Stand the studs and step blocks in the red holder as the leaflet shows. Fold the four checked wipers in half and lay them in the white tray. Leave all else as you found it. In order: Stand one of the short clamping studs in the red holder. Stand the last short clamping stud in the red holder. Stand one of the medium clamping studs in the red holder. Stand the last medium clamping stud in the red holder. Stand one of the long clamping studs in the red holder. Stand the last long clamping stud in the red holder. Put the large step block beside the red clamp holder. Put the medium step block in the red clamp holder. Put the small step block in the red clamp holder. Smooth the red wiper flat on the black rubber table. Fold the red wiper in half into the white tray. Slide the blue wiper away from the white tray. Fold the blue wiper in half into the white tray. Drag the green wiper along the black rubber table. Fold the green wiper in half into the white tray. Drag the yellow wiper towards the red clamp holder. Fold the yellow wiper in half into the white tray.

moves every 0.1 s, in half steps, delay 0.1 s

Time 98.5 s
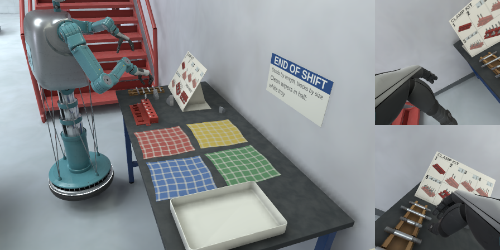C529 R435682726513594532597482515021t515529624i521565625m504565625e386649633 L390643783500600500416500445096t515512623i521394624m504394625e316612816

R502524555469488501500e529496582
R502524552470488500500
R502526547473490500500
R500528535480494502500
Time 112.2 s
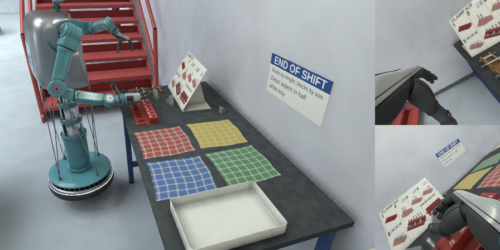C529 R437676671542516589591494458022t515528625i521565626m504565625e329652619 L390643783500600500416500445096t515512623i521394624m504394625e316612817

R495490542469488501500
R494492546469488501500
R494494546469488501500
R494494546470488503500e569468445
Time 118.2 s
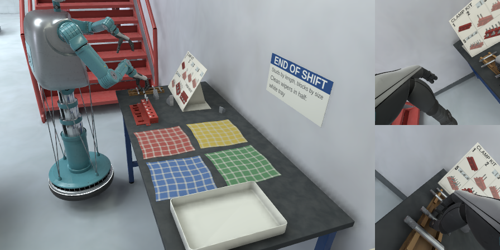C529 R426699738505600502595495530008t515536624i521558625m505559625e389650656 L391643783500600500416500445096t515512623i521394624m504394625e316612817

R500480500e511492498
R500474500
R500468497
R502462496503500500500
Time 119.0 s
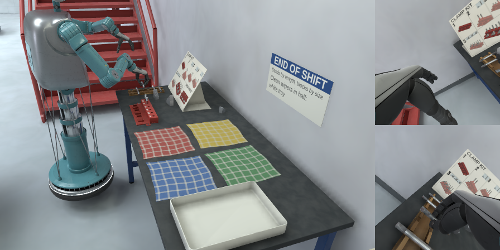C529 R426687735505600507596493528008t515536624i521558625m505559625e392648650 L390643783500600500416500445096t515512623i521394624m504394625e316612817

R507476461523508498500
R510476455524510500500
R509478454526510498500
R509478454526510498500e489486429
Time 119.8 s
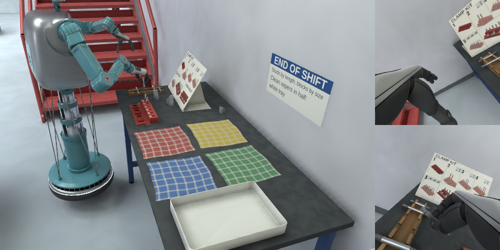C529 R430677719510592539598484512008t515536624i521558625m505559625e387645625 L391643783500600500416500445096t515512623i521394624m504394625e316612817

R509480454526510498500
R509478454524510497500
R510478455524510497500
R509480457526510498500e475472449
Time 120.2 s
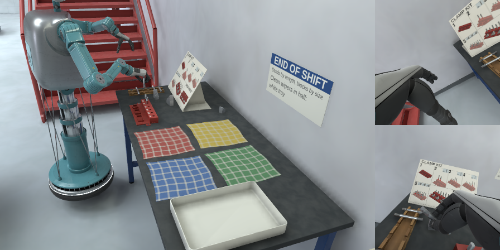C529 R432672710515583554598481502008t515536624i521558625m505559625e382640612 L390643783500600500416500445096t515512623i521394624m504394625e316612817

R509482457526510498500
R509484457526510498500
R509490457526510498500
R509494457526510498500
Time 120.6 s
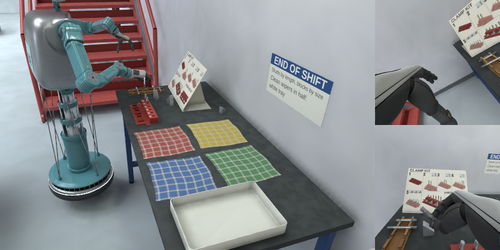C529 R434668701520571567598481492008t515536624i521558625m505559625e376635602 L391643783500600500416500445096t515512623i521394624m504394625e316612817

R509498457526510498500
R509500457526510498500
R509502457524510497500
R509504457524510497500
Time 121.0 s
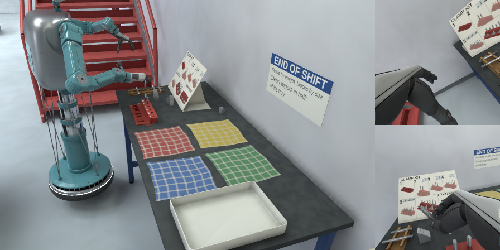C529 R437666693526557578597482481008t515536624i521558625m505559625e364635598 L390643783500600500416500445096t515512623i521394624m504394625e316612817

R509504457526510498500
R509504457526510498500
R509504457526510498500
R509504457526510498500
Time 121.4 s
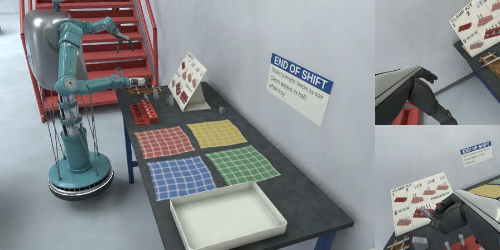C529 R439667684532542585595485472008t515536624i521558625m505559625e349641600 L390643783500600500416500445096t515512623i521394624m504394625e316612817

R509504457526510498500
R509504457526510498500
R509504459526510498500
R509504459526510498500
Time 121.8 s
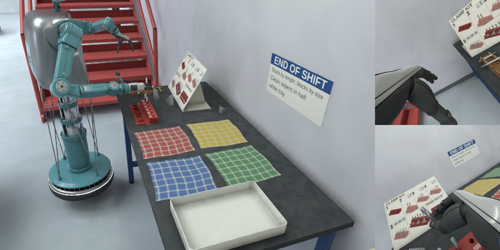C529 R441667674538525589592490463008t515536624i521558625m505559625e338646607 L390643783500600500416500445096t515512623i521394624m504394625e316612816

R507504461524510497500
R507506461523510498500
R508510468520508498500e487520536
R507516475516506499500e493520536
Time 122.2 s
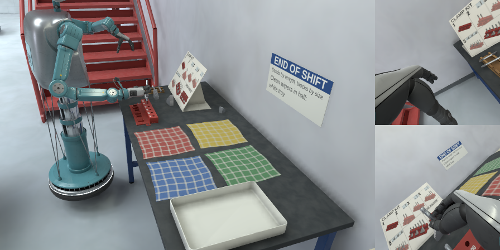C529 R443667666545509589589496455008t515536624i521558625m505559625e332650615 L390643783500600500416500445096t515512623i521394624m504394625e316612816

R504524483511504500500e496516531
R502528490507504499500e502512526
R502532496e505512523
R500532500e506510522
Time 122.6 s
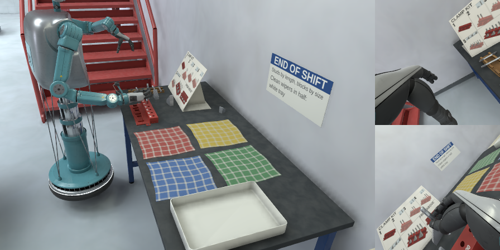C529 R444671662548501588588500452008t515536624i521558625m505559625e332654621 L390643783500600500416500445096t515512623i521394624m504394625e316612817

R500532500e505510517
R500528500e506508516
R500522500e507506510
R500514500e504504507
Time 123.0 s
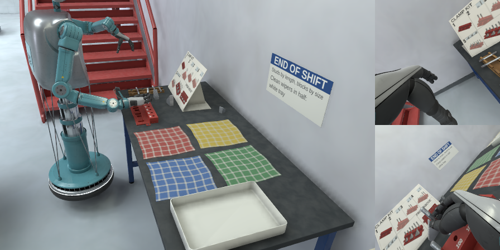C529 R444679662548500588588500452008t515536624i521558625m505559625e333656626 L390643783500600500416500445096t515512623i521394624m504394625e316612817

R500510500e504502504
R500506500e503502503
Rt503510497i500493498m499497499e501500501
hold
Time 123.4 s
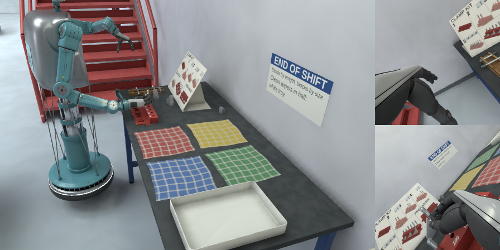C529 R444680662548500588588499452008t515536624i521558625m505559625e334657627 L391643783500600500416500445096t515512623i521394624m504394625e316612817

hold
hold
R500502500
R500504500
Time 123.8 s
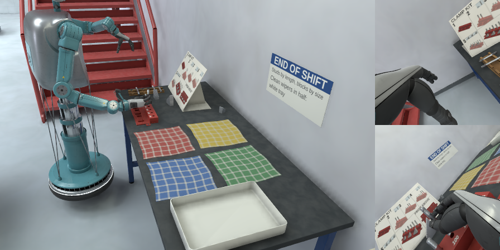C529 R444681662548500588588500452008t516536624i521558625m503558625e334657627 L390643783500600500416500445096t515512623i521394624m504394625e316612816

R500508500
R500508500
R500508500
R500510500
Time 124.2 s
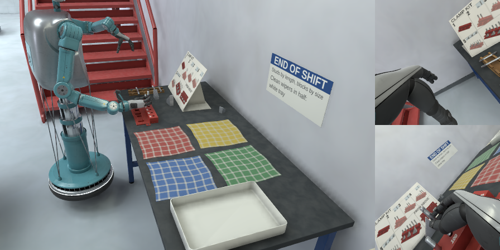C529 R444682662548500588588500452008t516536624i521558625m503558625e334657628 L390643783500600500416500445096t515512623i521394624m504394625e316612816

R500510500
R500510500t501510497
R499512499
R500498500
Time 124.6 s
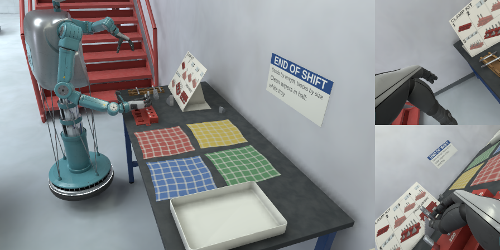C529 R444683662548500588588499452008t517536624i521558625m503558625e335657628 L390643783500600500416500445096t515512623i521394624m504394625e316612816

Rt498510497
hold
hold
hold
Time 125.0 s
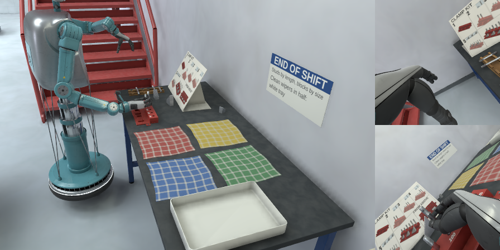C529 R444683662548500588588500452008t516536624i521558625m503559625e334657628 L390643783500600500416500445096t515512623i521394624m504394625e316612816

hold
R499500499
hold
hold
hold
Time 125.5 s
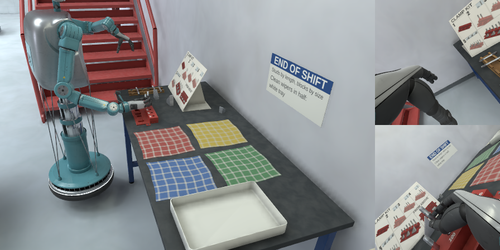C529 R444683662548500588588500452008t516536624i521558625m503559625e334657628 L390643783500600500416500445096t515512623i521394624m504394625e316612816

Rt498510497m501497499
R499502501
hold
R500504500
R501504499
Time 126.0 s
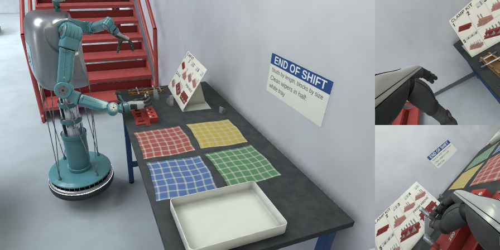C529 R444684662548500588588500452008t515536624i521558625m504559625e334657628 L390643783500600500416500445096t515512623i521394624m504394625e316612816

R499506499
R499508499
R500510500
R501508501
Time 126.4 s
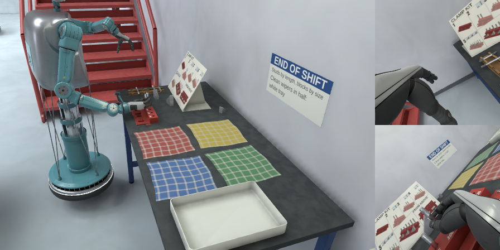C529 R444685662548500588588500452008t515536624i521558625m504559625e335658629 L390643783500600500416500445096t515512623i521394624m504394625e316612816

R500510500
R500510500
R500510500
R500508500
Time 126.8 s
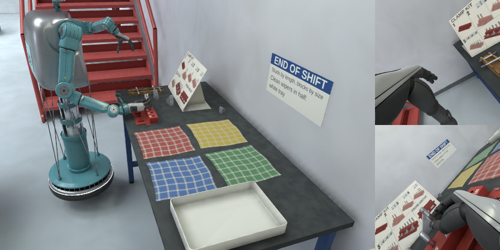C529 R444687662548500588588500452008t515536624i521558625m504559625e335658630 L390643783500600500416500445096t515512623i521394624m504394625e316612816

R500508500
R500508500
R500508500
hold
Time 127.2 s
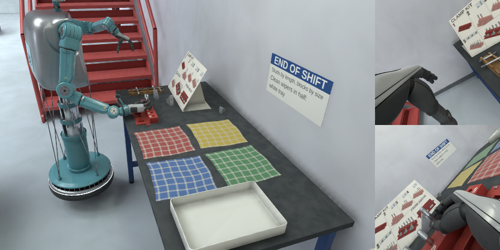C529 R444689662548500588588500452008t515536624i521558625m504559625e336658630 L390643783500600500416500445096t515512623i521394624m504394625e316612816

R500502500
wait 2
Rt500509497i500495498
Rt500504498i500498499m500498499
Rt500499500i500501500m500501500
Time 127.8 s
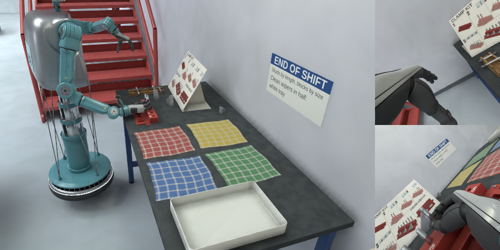C529 R444689662548500588588500452008t515536624i521558625m504559625e337658631 L390643783500600500416500445096t515512623i521394624m504394625e316612816

Rt500499500i500501500
Rt500499500i500502500m500502500
Rt500498500i500502500m500503500
Rt500496500i500504500m500504500
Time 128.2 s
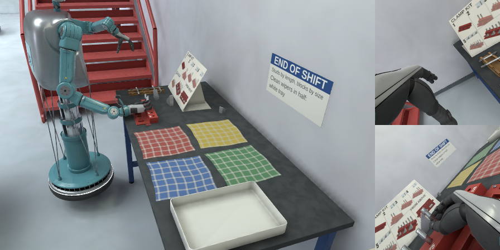C529 R444689662548500588588500452012t515534624i521560625m504561625e337658631 L390643783500600500416500445096t515512623i521394624m504394625e316612816

Rt500494500i500505500m500504500
hold
hold
Rt501499500
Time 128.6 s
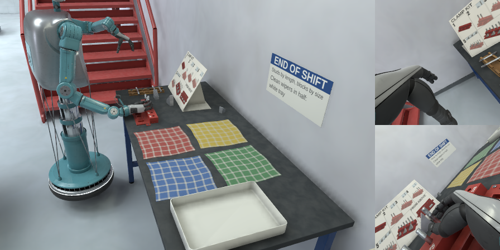C529 R444689662548500588588500452022t514529624i521565625m504565625e337658631 L390643783500600500416500445096t515512623i521394624m504394625e316612816

hold
hold
hold
hold
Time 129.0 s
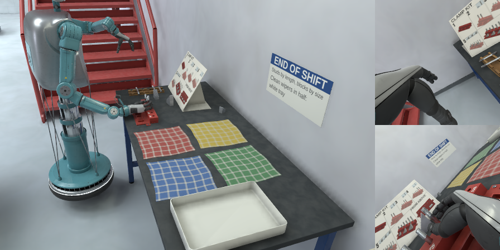C529 R444689662548500588588500452022t515528624i521565625m504565625e337658631 L390643783500600500416500445096t515512623i521394624m504394625e316612816

hold
hold
hold
hold
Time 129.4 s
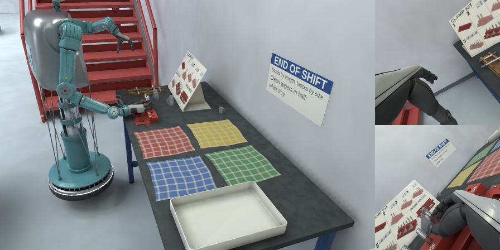C529 R444689662548500588588500452022t515528624i521565625m504565625e337658631 L390643783500600500416500445096t515512623i521394624m504394625e316612816

hold
R499498496
R496496493
R493492487
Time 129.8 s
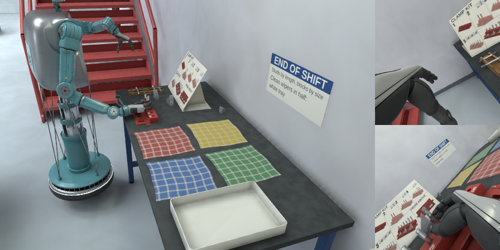C529 R443689661548500588588500452022t515528624i521565625m504565625e336658631 L390643783500600500416500445096t515512623i521394624m504394625e316612816

R489486483
R490476480500498500500
R491468481499498501500
R493458487496498501500
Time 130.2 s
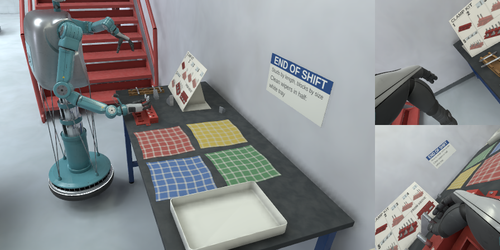C529 R441685658548501588588499452022t515528624i521565625m504565625e334657627 L390643783500600500416500445096t515512623i521394624m504394625e316612816

R496450493494498500500
R499446499492496500500
R503446506489496500500
R505454517484494501500
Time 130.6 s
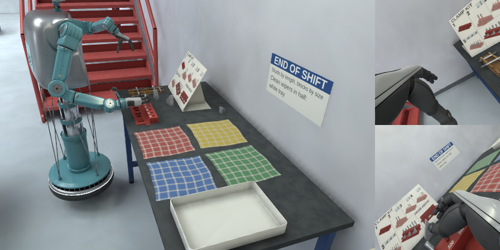C529 R441675657546506589589498454022t515528624i521565625m504565625e331652619 L390643783500600500416500445096t515512623i521394624m504394625e316612816

R506466527482492501500
R507478540477490502500
R509486551472490502500
R509492557469490501500
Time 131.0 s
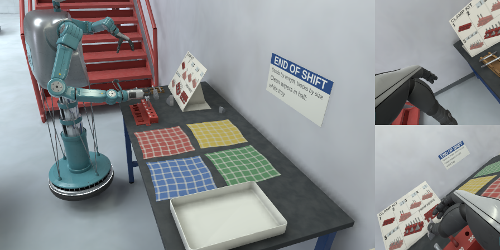C529 R442669663540520589591492460022t515528624i521565625m504565625e333647609 L390643783500600500416500445096t515512623i521394624m504394625e316612816

R510492558469488501500
R512492560469488501500
R512494560470488503500e598452453
R510494558469488504500e609446462
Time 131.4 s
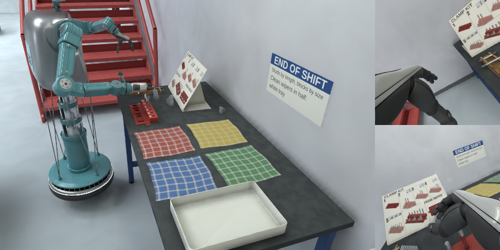C529 R444669676533540585594485470022t515528624i521565625m504565625e346641600 L390643783500600500416500445096t515512623i521394624m504394625e316612816

R510492558467488503500e613444478
R512494560467488503500e612450495
R512494560469488501500e607456510
R510496558469488501500
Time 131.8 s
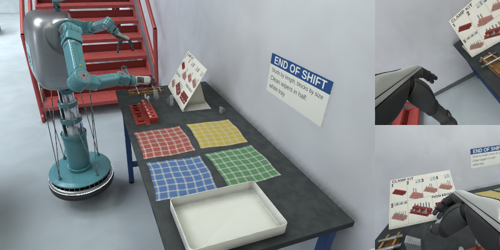C529 R446668688525559576597482482022t515528624i521565625m504565625e369630596 L390643783500600500416500445096t515512623i521394624m504394625e316612816

R510496558467488503500
R510502561467488503500
R510506564467488503500
R510514570470488503500
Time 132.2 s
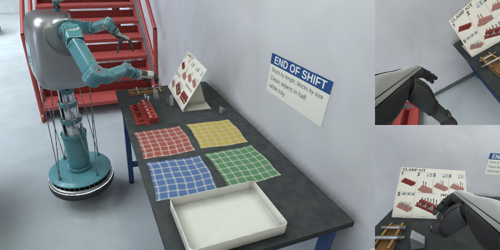C529 R447669700519576562598480495022t515528624i521565625m504565625e387626602 L390643783500600500416500445096t515512623i521394624m504394625e316612816

R511520574470488503500
R514524577469488501500
R514526577469486501500
R512528578470488503500
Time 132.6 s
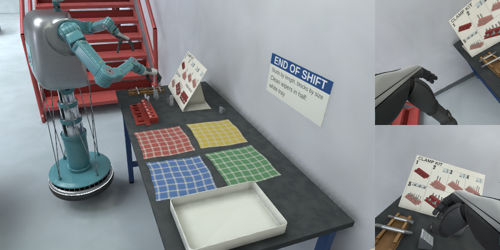C529 R450675717512590542598483510022t515528624i521565625m504565625e398635624 L390643783500600500416500445096t515512623i521394624m504394625e316612816

R511530577470488503500
R511530577469488501500
R511530577469488501500e526498606
R511530577469488501500
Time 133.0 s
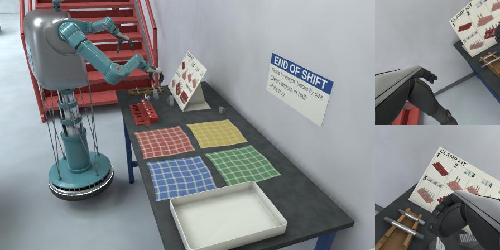C529 R452681730507597525597487520022t515528624i521565625m504565625e402637640 L390643783500600500416500445096t515512623i521394624m504394625e316612816

R511530571472490502500
R509530560476492500500
R506532546482494501500
R504534529490496501500
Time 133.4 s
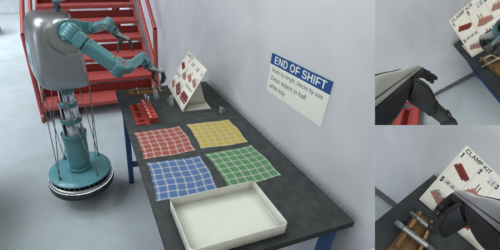C529 R454687744505600506596493529022t515528624i521565625m504565625e405635662 L390643783500600500416500445096t515512623i521394624m504394625e316612816

R501536513494498500500
R501532504
R500530500
R500526500
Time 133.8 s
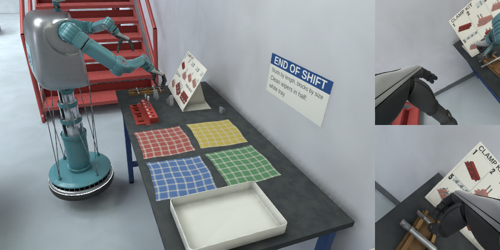C529 R454695746505600502595495531022t515528624i521565625m504565625e402636670 L390643783500600500416500445096t515512623i521394624m504394625e316612816

R500522500
R500518500
R500514500
R500510500
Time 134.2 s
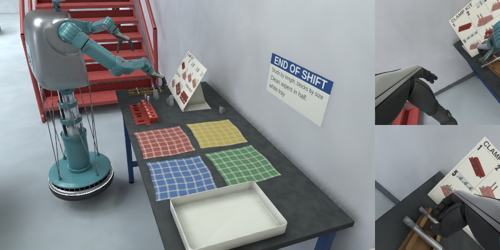C529 R454699746505600502595495530022t515528624i521565625m504565625e401637671 L390643783500600500416500445096t515512623i521394624m504394625e316612816

R500506500
hold
hold
R500502500
Rt500503500i500497500m500497500
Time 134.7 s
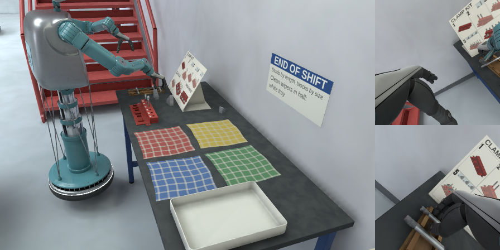C529 R454700746505600502595495530022t515528624i521565625m504565625e401637671 L390643783500600500416500445096t515512623i521394624m504394625e316612816

Rt500502500i500499500m500499500
Rt500506499i500496499m500498499
Rt500503500i500497500m500497500
Ri500498500m500498500
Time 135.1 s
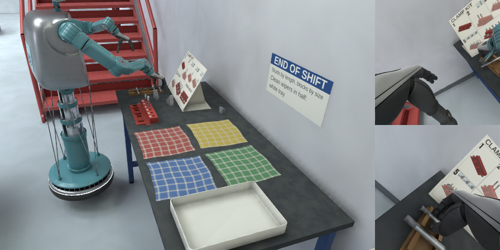C529 R454700746505600502595495530016t515532624i521562625m504563625e401637671 L390643783500600500416500445096t515512623i521394624m504394625e316612816

Rt500499500
Rt500501500i500499500m500499500
Rt500506499i500496499m500498499
Rt500503500i500496500m500495500
Rt500503500i500496500
Rt500498500i500501500m500501500
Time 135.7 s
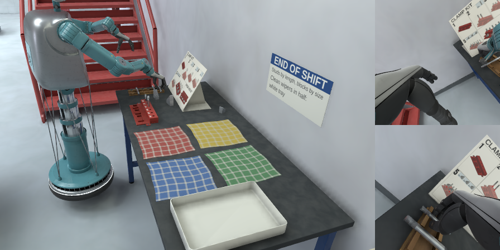C529 R454700746505600502595494530010t515535624i521559625m504559625e401637671 L390643783500600500416500445096t515512623i521394624m504394625e316612816

Rt500503499i500499499m500501499
Rt501508498i500496499m500499499
Rt501510497i499494498m500497499
hold
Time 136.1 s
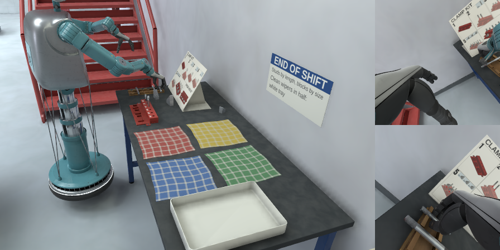C529 R454700746505600502595495530009t516535624i521559625m504560625e401637671 L390643783500600500416500445096t515512623i521394624m504394625e316612816

Ri499493498m500496499
hold
hold
hold
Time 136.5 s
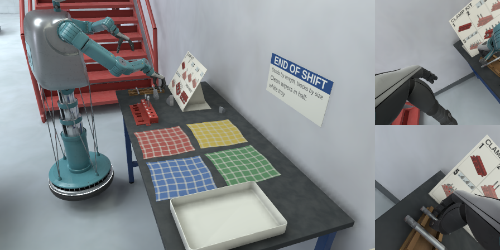C529 R454700746505600502595495530008t515536624i521558625m504559625e401637671 L390643783500600500416500445096t515512623i521394624m504394625e316612816

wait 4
R500496500
R500492500
R500486500
R500480500
R500472500
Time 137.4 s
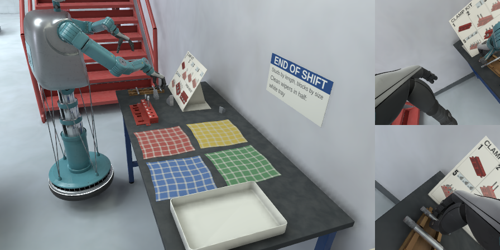C529 R454698746505600502595495530008t515536624i521558625m504558625e402636671 L390643783500600500416500445096t515512623i521394624m504394625e316612816

R500464500
R500458497e516486485
R500456492503500500500
R499458487507502502500
